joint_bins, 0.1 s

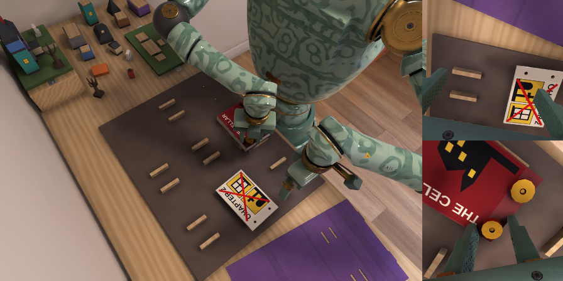R joints 86 -4 -107 98 102 -91 90, 325 80 53, 0 0 -100, -67 74 0, 38. L joints 46 62 -45 131 116 -127 7, 363 280 136, 0 -1 -100, 99 -11 0, 110. Torso joints 314. Base. Camera 717 342 823, -34 -38 -86, -74 67 0

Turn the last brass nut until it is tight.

132 129 130 132 132 126 130 88 128 128 128 128 128 128 128 255 128 128 128 128
